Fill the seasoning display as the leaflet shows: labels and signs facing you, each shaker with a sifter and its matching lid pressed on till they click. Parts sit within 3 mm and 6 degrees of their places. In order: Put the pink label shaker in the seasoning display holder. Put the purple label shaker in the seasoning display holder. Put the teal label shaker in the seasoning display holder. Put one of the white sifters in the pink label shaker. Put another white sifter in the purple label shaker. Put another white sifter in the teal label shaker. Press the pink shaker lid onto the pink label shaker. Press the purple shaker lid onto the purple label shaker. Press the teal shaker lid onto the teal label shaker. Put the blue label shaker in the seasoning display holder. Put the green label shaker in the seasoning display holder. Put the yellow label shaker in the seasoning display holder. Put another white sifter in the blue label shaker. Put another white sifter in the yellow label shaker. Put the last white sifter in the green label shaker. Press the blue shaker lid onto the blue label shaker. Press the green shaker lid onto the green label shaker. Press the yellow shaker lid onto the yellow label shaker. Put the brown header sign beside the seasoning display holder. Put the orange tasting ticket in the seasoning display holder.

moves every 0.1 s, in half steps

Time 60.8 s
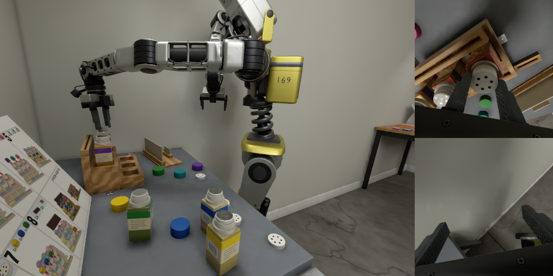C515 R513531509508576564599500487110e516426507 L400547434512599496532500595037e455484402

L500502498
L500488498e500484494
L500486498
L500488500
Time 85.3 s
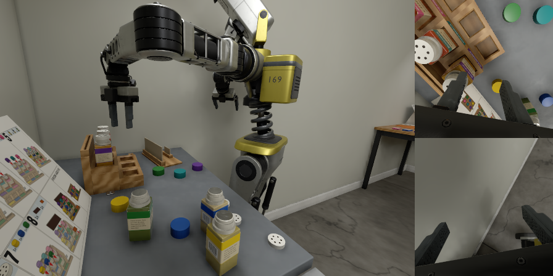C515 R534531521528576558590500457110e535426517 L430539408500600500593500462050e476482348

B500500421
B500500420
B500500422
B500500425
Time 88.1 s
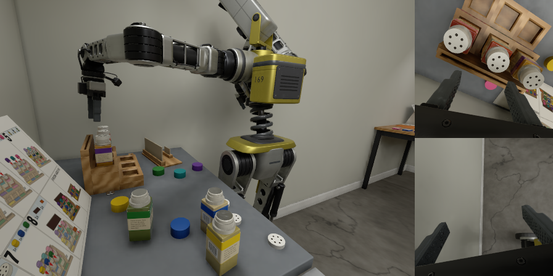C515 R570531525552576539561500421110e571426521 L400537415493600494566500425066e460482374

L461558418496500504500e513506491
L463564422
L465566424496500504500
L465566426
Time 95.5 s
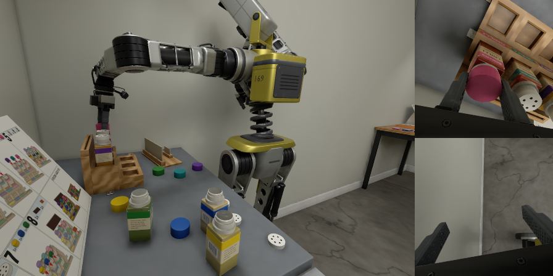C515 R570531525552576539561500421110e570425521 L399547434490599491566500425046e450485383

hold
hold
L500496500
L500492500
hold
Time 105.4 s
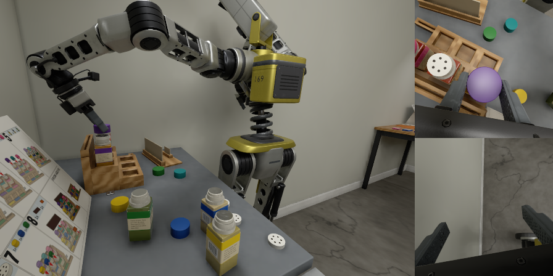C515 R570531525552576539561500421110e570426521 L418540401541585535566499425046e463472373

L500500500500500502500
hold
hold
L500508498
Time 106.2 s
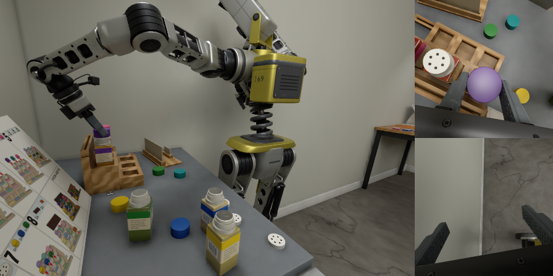C515 R570531525552576539561500421110e570426521 L417544400540585535566500425046e463473373

hold
hold
hold
L500512500
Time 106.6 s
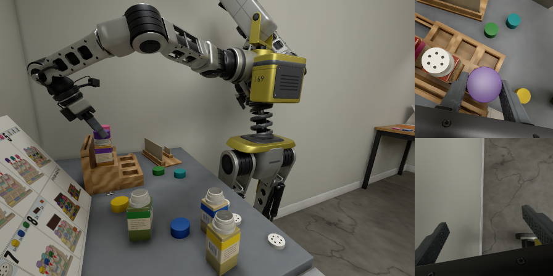C515 R570531525552576539561500421110e570426521 L417545400540585535566500425046e463473373

L500524500
L500528502
L502526502
L502524502
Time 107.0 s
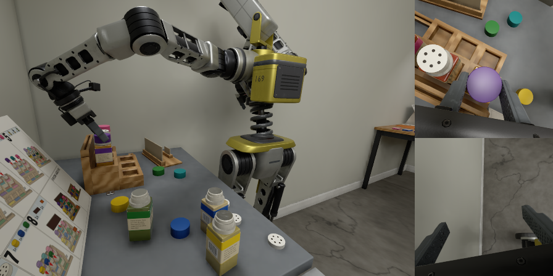C515 R570531525551576539561500421110e570426521 L418548400540585535566500425046e462475374

L502526500
L502520500
L500512500
L500500500
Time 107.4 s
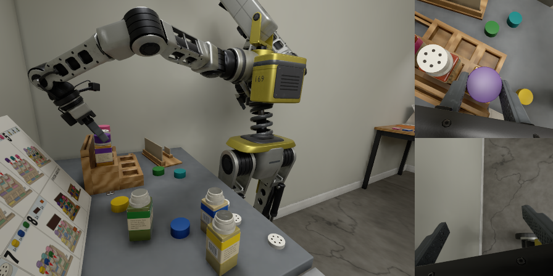C515 R570531525552576539561500421110e570426521 L417548400540585535566500425046e462475374

L500486500
L500484498
hold
L500496500
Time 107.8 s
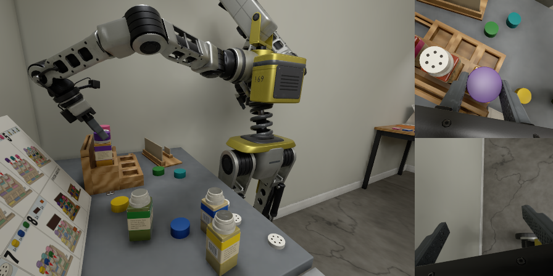C515 R570531525552576539561500421110e571426521 L417546400540585535566500425046e463474373

hold
hold
L500496500
L500492500
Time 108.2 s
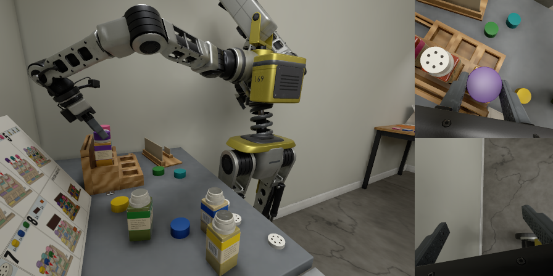C515 R570531525552576539561500421110e571426521 L417546400540585535566500425046e463474373

hold
hold
hold
L500506500
L500512500
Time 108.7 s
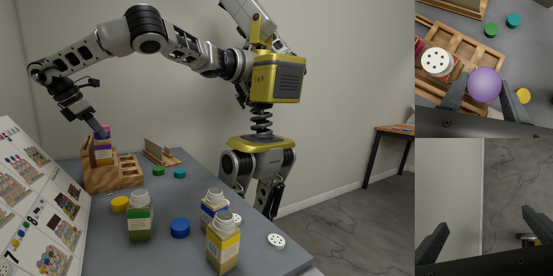C515 R570531525552576539561500421110e570426521 L417545400540585535566500425046e463474373

L500516500
L500514500500500500513
L500508500
hold
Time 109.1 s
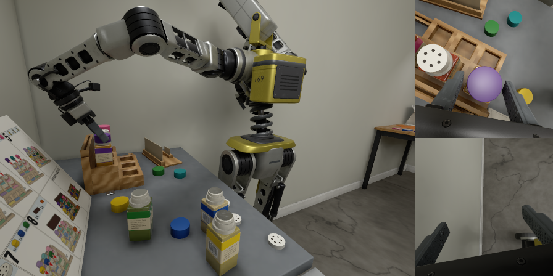C515 R570531525552576539561500421110e570426521 L417548400540585535566500425059e462475374

hold
hold
hold
L485468487
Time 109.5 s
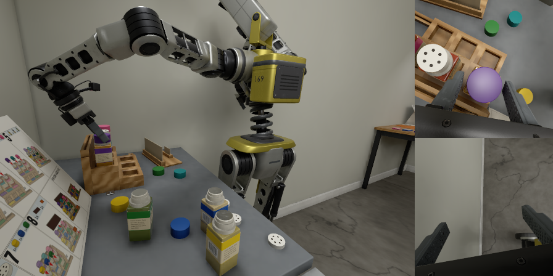C515 R570531525552576539561500421110e570426521 L417548400540585535566500425059e462475374

L472434476
L475418477
L487422489
L496450494
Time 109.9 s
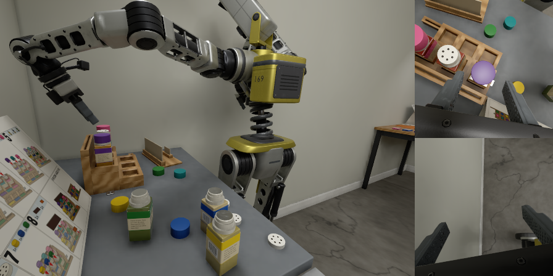C515 R570531525552576539561500421110e570426521 L413532396540585535566500425059e462471374

hold
hold
hold
hold
B499500501
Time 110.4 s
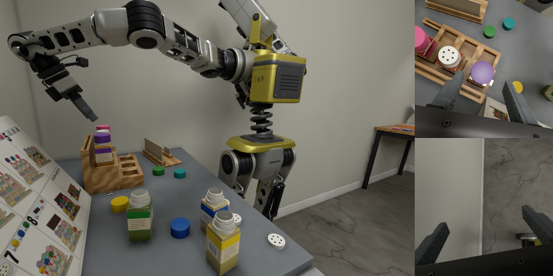C515 R570531525552576539561500421110e570426521 L413531396540585535566500425059e462471374

B493500511
B483500528
R500498496 L502498494 B474499542
B472499544
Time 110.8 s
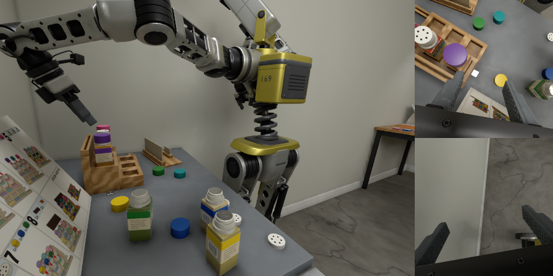C515 R566531518548576544567500426110e568426516 L422531376537585538572500431059e470471362

B478499534
B489500517
R498502506 B498500509
L496502506 B502500513
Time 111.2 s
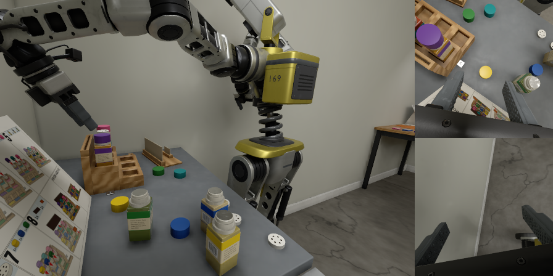C515 R564531515546576546572500430110e566426511 L428531365534585540576500435059e479471351

B502500524
L502500496 B500500535
B499500545
B500500554
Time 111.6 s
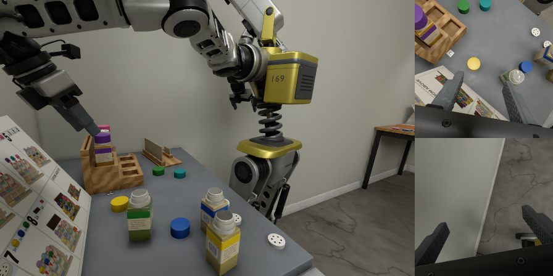C515 R556531515540576551579500438110e559426511 L437531350530585544583500444059e488471343

B500500562
R498500500 L500500500 B500500568
B500500573
L502500498 B500500577
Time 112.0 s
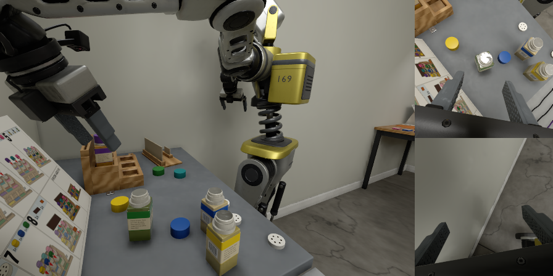C515 R540531511529576558590500456110e545426509 L458531325520585549592500462059e508471330

B500500580
B500500582
B500500582
B500500580
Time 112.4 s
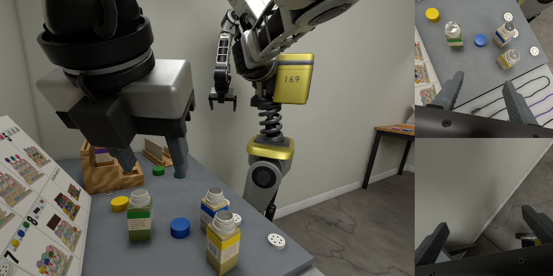C515 R523531503514576563598500479110e529426502 L488531303508585552599500485059e535471319

B500500577
B500500573
B500500567
B500500560
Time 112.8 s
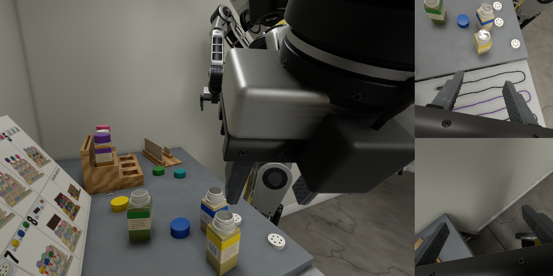C515 R511531493501576565600500500110e516426492 L518531290497585553600500506059e562471316

B500500552
B500500544
L498500500 B500500534
B500500524
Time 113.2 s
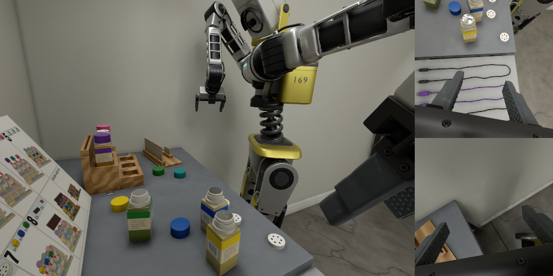C515 R505531486493576565599500512110e509426485 L536531285490585552598500518059e578471316

R500500502 L496500502 B500500513
R502502502 L496500502
hold
R500500500
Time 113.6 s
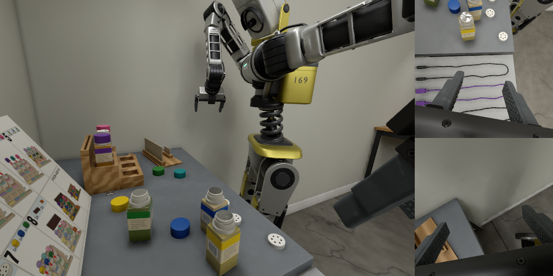C515 R504531485492576564599500513110e508426484 L538531285490585552598500520059e581471317

hold
hold
hold
L491504521498500500507
L482512539496500500500
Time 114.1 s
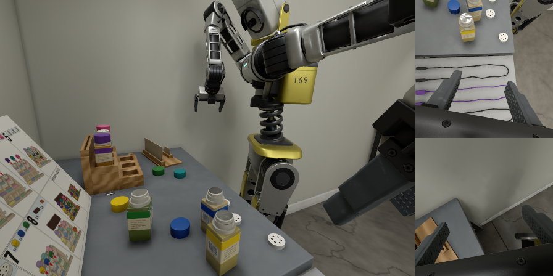C515 R504531485492576564599500513110e508426484 L536532288490585551598500520066e582470317

L479514547496500500500
L479516549496500498500
L474520562496500498500
L467524576494500498500
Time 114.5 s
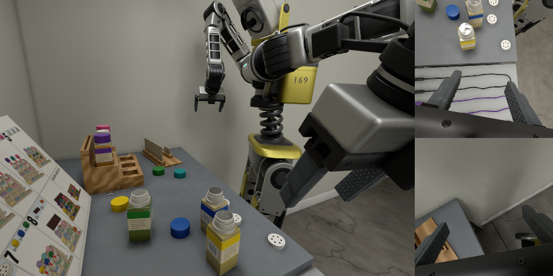C515 R504531485492576564599500513110e508426484 L531536300491587548598500519066e587469320

L461528587492500500500
L460530593492500500500
L460530595494500498500
L460530597494500498500
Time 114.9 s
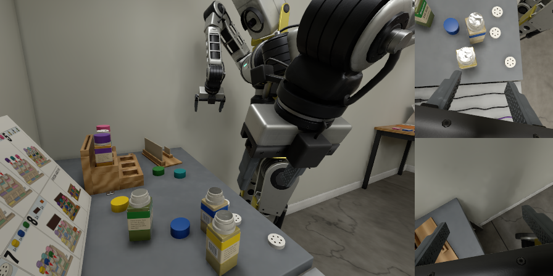C515 R504531485492576564599500513110e508426484 L523542319492590543598500519066e590467322

L458530597492500498500
L458530595492500498500
L458530595492500498500
L458530595492500498500
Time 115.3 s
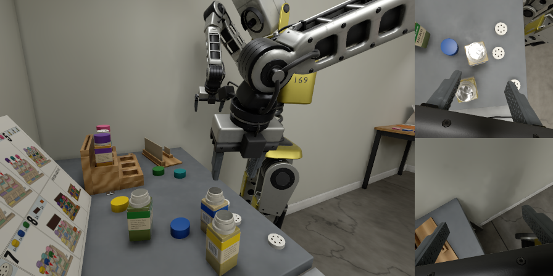C515 R504531485492576564599500513110e508426484 L515548337493592538598500519066e584466319

L458530595492500500500
L458530595494498500500
L458530597494498498500
L458530597492500498500
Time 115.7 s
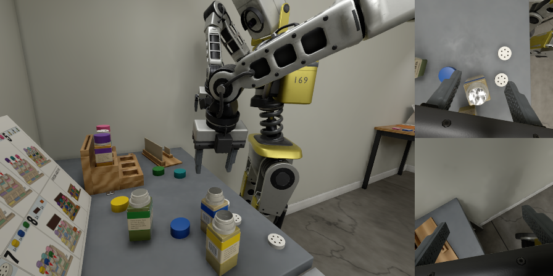C515 R504531485492576564599500513110e508426484 L505555360494595532598500519066e567470312

L458530595492500498500
L458530595492498498500
L458530595492498498500
L458530595492498498500
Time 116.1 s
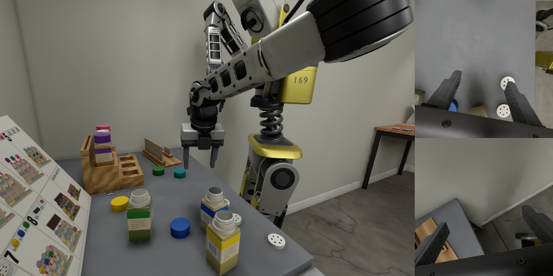C515 R504531485492576564599500513110e508426484 L496562381495596526598500519066e541484309

L458530595492498498500e366574540
L458530597492500498500e369568556
L458530595492500498500e380560567
L460530595492500498500e393556579
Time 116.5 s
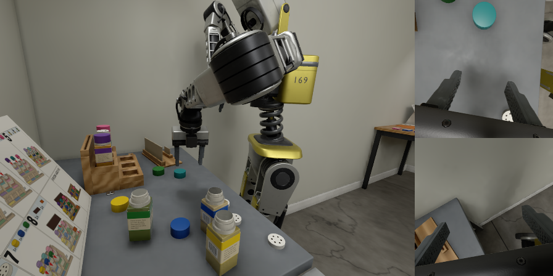C515 R504531485492576564599500513110e508426484 L487568401497598520598499520066e513498320

L465526584494500500500e413544579
L470522572494500500500
L477516553496500500500
L482512539498500500500
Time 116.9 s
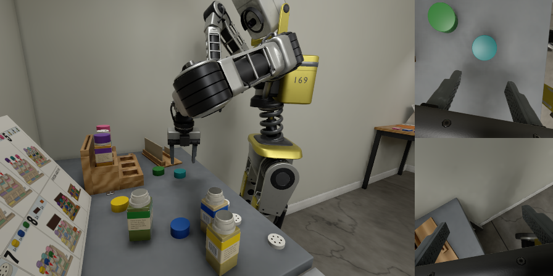C515 R504531485492576564599500513110e508426484 L481573414497599516598500520066e498506335

L486510531498500500500
L488510531498500500500
L488510531498500500500
L488510529498500500500
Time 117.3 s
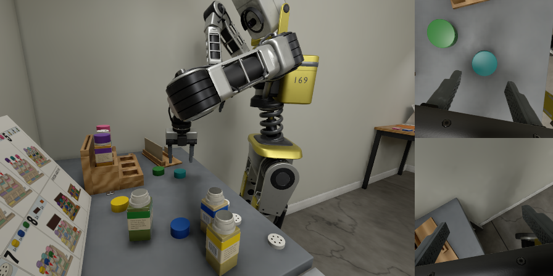C515 R504531485492576564599500513110e508426484 L478575421497599514598500520066e493509343

L491506519
hold
hold
hold
L500526504500500498500
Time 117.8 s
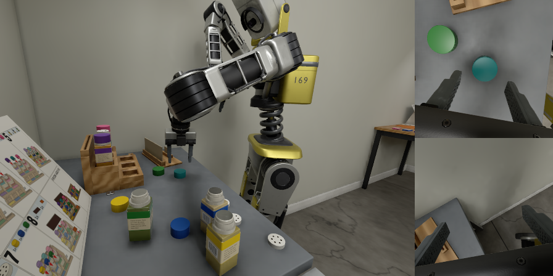C515 R504531485492576564599500513110e508426484 L477575423497599514598500520066e492510345

L501552510
L501562510
L498556508
L498542506
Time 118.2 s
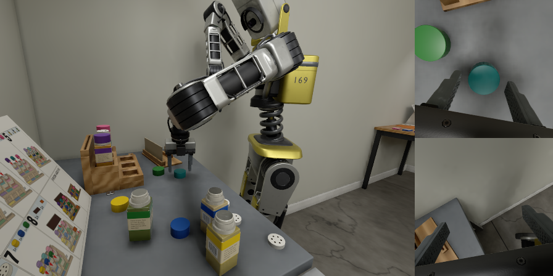C515 R504531485492576564599500513110e508426484 L477587425498599514598499520066e493515349

L500526504
L500512502
hold
hold
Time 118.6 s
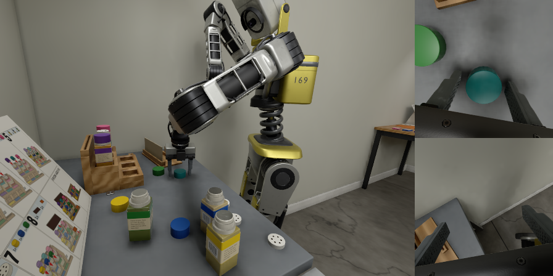C515 R504531485492576564599500513110e508426484 L477591425498599514598499520066e493517350

L500500500500500500460
L500500500500500500460
L500500500500500500460
L500500500500500500490
L500500500500500500490
L500500500500500500490
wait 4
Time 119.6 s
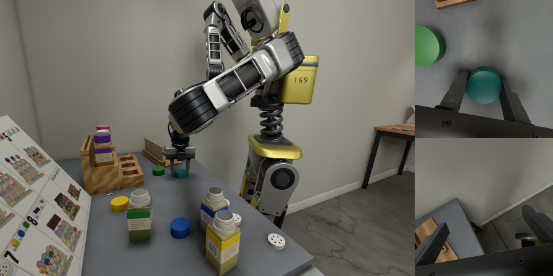C515 R504531485492576564599500513110e508426484 L477591425498599514598499520047e493517350

L496464498
L490428499
L472412498
L454416495e478450495
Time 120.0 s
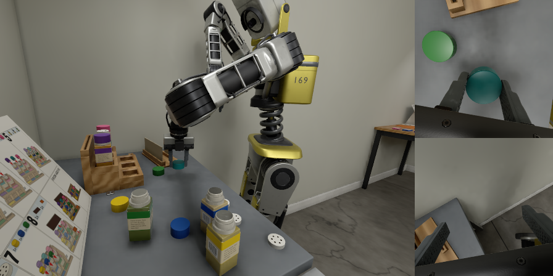C515 R504531485492576564599500513110e508426484 L474579425497599514598500520047e491512348

L435422492
L425428490
L421432491
L419434491500500502500
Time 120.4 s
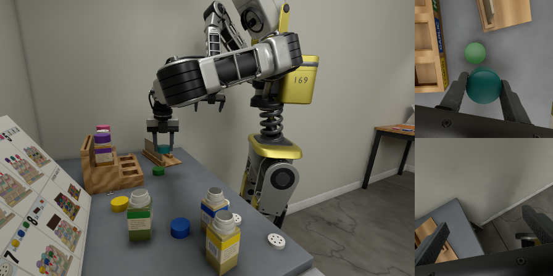C515 R504531485492576564599500513110e508426484 L459563423498599514598499520047e487503348

L415438491
L413442491
L411446491
L409450489
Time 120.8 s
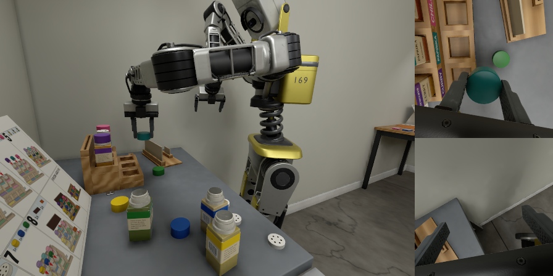C515 R504531485492576564599500513110e508426484 L441550421497599514598500520047e483496353

L405458488
L403464488
L403468490
L405474490498500502500
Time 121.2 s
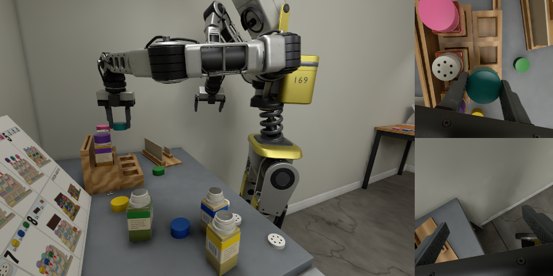C515 R504531485492576564599500513110e508426484 L421542419498599514598499520047e478491365

L421488491
L442504494
L468510494
L488506497
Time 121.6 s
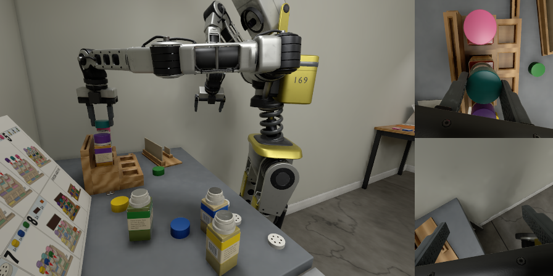C515 R504531485492576564599500513110e508426484 L408541417498599514598500520047e475488379

hold
hold
hold
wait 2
L500502500
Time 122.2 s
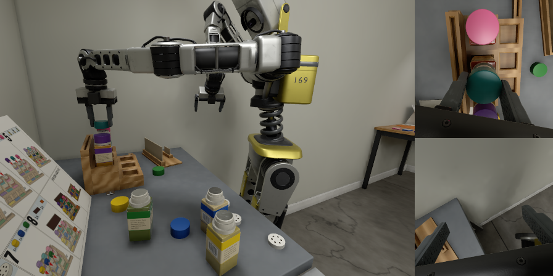C515 R504531485492576564599500513110e508426484 L408541417497599513598500520047e475488379

hold
hold
hold
L502506502
L502514502
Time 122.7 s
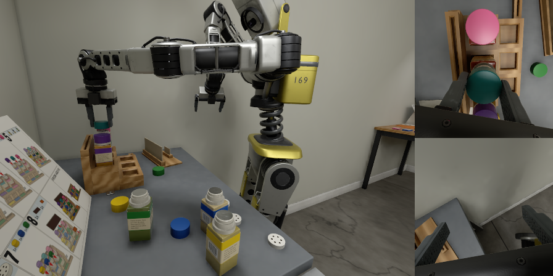C515 R504531485492576564599500513110e508426484 L408542417497599513598500520047e475488379

L502520500
L500522500
L500516500
hold
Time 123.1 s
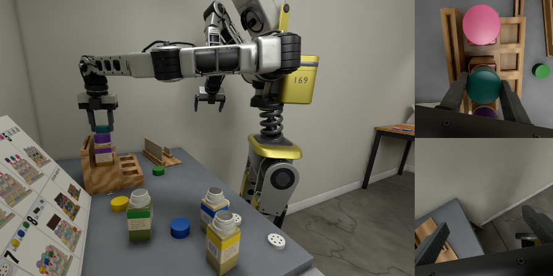C515 R504531485492576564599500513110e508426484 L408546417497599513598500520047e475491379

hold
hold
hold
L500512500
L500524500
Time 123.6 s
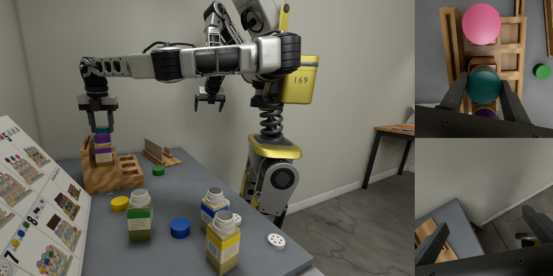C515 R504531485492576564599500513110e508426484 L408548417497599513598500520047e475491379

L500530500
L500526500
L500524500
hold
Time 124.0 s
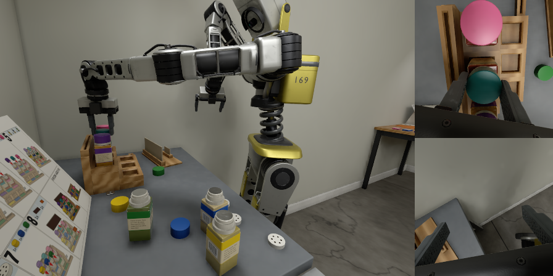C515 R504531485492576564599500513110e508426484 L408549417497599514598500520047e476492381

L500520500500500498500
L500512500
L500498500
L500486500e500486492
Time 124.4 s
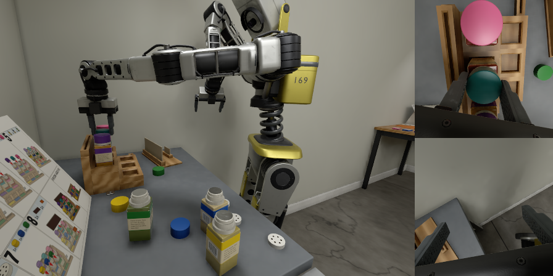C515 R504531485492576564599500513110e508426484 L408549417498599514598500520047e475492381

L500482500
hold
hold
hold
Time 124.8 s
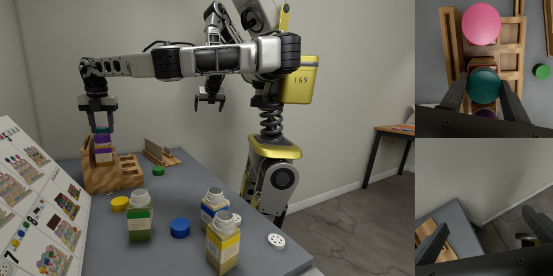C515 R504531485492576564599500513110e508426484 L408547417498599514598500520047e475490380

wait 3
L500498500
hold
hold
L502498500
L502504500
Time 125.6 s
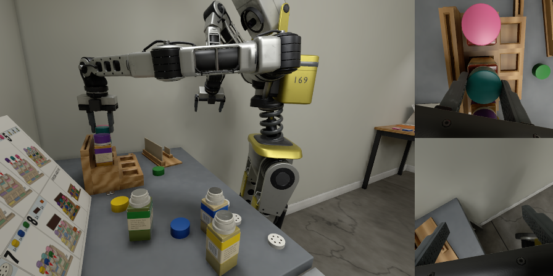C515 R504531485492576564599500513110e508426484 L408547417497599514598500520047e475490380

L500514500
L500518500500500500513
hold
hold
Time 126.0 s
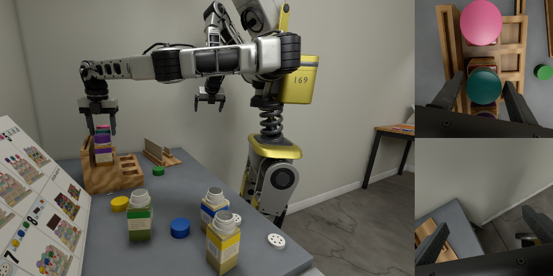C515 R504531485492576564599500513110e508426484 L408549417497599514598500520060e475491380

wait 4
L500502500
hold
hold
hold
